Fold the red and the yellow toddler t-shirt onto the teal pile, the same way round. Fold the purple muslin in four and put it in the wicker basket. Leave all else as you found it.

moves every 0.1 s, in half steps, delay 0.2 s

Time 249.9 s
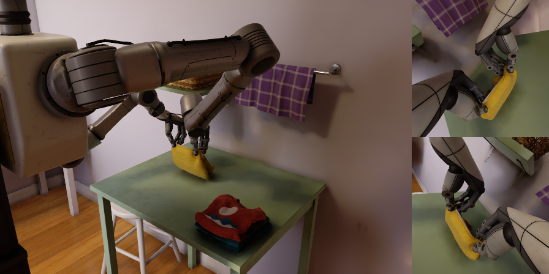C521 R490630549500600501526499597003t517541635i525560636m506559636r488553632e526528467 L468630567500600501410500457002t518455634i524436635m506438636r489443632e375622530

R491472487t504531486 L491472489t503471486e512496501
R493480491t504531486 L493480491t503471486
Rt504531486 Lt503471486
Rt504531486 Lt503471486
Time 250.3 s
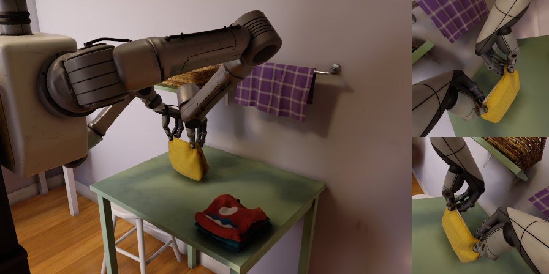C521 R488623547500600501526499597003t517541635i525560636m506559636r488553632e526521465 L466623564500600501410500457002t518455634i524436635m506438636r489443632e377622530

Rt504531486 Lt503471486
Rt504531486 L498498498t503471486
Rt504531486 Lt503471486
Rt504531486 Lt503471486
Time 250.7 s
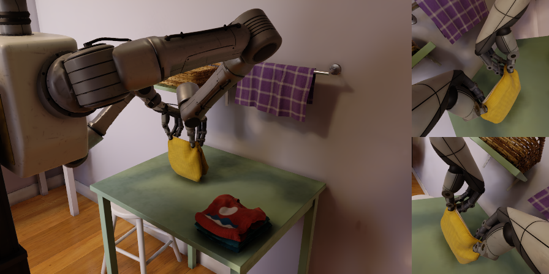C521 R487622547500600501526499597003t517541635i525560636m506559636r488553632e526520465 L466622564500600500410500457002t518455634i524436635m506438636r489443632e378622530

Rt504531486 Lt503471486
Rt504531486 Lt503471486
Rt504531486 Lt503471486
Rt504531486 Lt503471486
Rt504531486 Lt503471486
Rt504531486 Lt503471486
R500496496t504531486 Lt503471486
R500490498t504531486e498494502 L500490498t503471486e504490500
R498478498t504531486e498482504 L500478498t503471486e504478500
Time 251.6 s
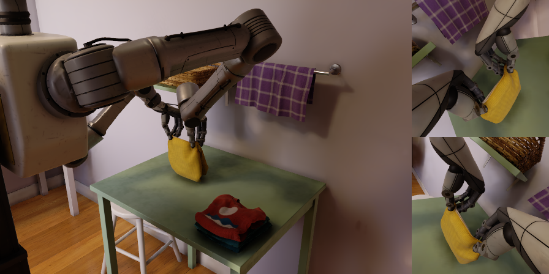C521 R487622547500600501526499597003t517541635i525560636m506559636r488553632e526520465 L466622564500600500410500457002t518455634i524436635m506438636r489443632e378622530

R498464498t504531486e498468504 L498464498t503471486e502464502
R498452498t504531486e498458502 L496452498t503471486e502456504
R500442498t504531486e498448500 L498442498t503471486e507450507
R500448498t504531486e498452500 L498448498t503471486e507452505
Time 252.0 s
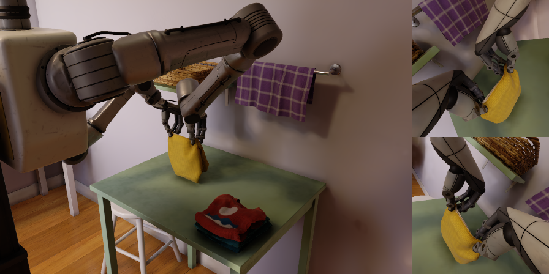C521 R487618546500600501526499597003t517541635i525560636m506559636r488553632e526515465 L466618564499600500410500457002t518455634i524436635m506438636r489443632e378618530

R500456498t504531486e498460502 L498456498t503471486e504456502
R498458498t504531486e498462502 L500458500t503471486e502458502
R498458498t504531486e498462502 L500458500t503471486e502458502
R500458498t504531486e498462502 L498458498t503471486e502458502
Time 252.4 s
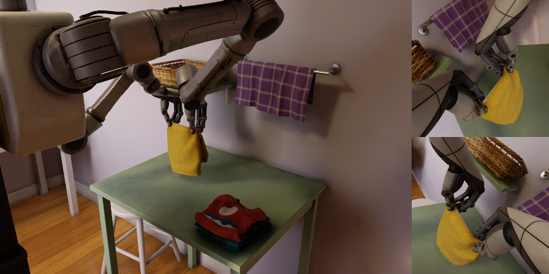C521 R487608546500600501526499597003t517541635i525560636m506559636r488553632e526505464 L466608564500600500410500457002t518455634i524436635m506438636r489443632e378608530

R500458498t504531486e498462502 L498458496t503471486e502458502
R498458498t504531486e498462502 L498458498t503471486e502458502
R498458498t504531486e498462504 L498458498t503471486e502458502
R498460498t504531486e498464502 L498460498t503471486e502458500
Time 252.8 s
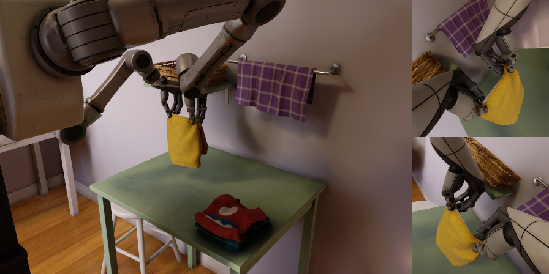C521 R488598546500600501526499597003t517541635i525560636m506559636r488553632e526496464 L466598564500600500410500457002t518455634i524436635m506438636r489443632e378600530

R500466498t504531486e498470504 L498466498t503471486e500460498
R500478498t504531486e499480506 L498478498t503471486e498470496
Rt504531486e498492504 Lt503471486
Rt504531486 Lt503471486
